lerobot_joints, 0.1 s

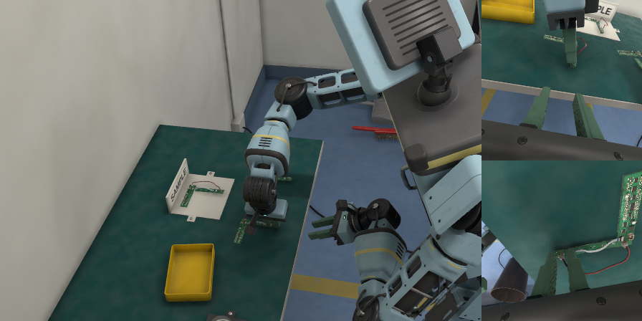R joints 96 17 -101 85 -99 94 0, 450 -109 28, -16 -30 -94, 94 -33 -5, 16. L joints 56 14 -99 120 -27 -91 -99, 335 -58 42, 82 -29 -49, -33 -94 0, 34. Torso joints 457. Base. Camera 469 1048 1289, 4 -75 -66, -100 3 -8
{"right_j1.pos": 96.3, "right_j2.pos": 16.5, "right_j3.pos": -100.6, "right_j4.pos": 85.4, "right_j5.pos": -99.3, "right_j6.pos": 94.2, "right_j7.pos": 0.2, "right_grip.pos": 14, "left_j1.pos": 55.6, "left_j2.pos": 13.7, "left_j3.pos": -99.0, "left_j4.pos": 119.9, "left_j5.pos": -27.0, "left_j6.pos": -91.4, "left_j7.pos": -99.2, "left_grip.pos": 31, "t1.pos": 457.4, "forward.pos": 0.0, "left.pos": 0.0, "turn_left.pos": 0.0}

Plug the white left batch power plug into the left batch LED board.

{"right_j1.pos": 95.1, "right_j2.pos": 25.2, "right_j3.pos": -97.4, "right_j4.pos": 94.4, "right_j5.pos": -102.0, "right_j6.pos": 84.9, "right_j7.pos": 0.7, "right_grip.pos": 14, "left_j1.pos": 55.6, "left_j2.pos": 13.7, "left_j3.pos": -98.9, "left_j4.pos": 119.9, "left_j5.pos": -27.0, "left_j6.pos": -91.4, "left_j7.pos": -99.2, "left_grip.pos": 31, "t1.pos": 457.4, "forward.pos": -0.2, "left.pos": 0.2, "turn_left.pos": 0.0}
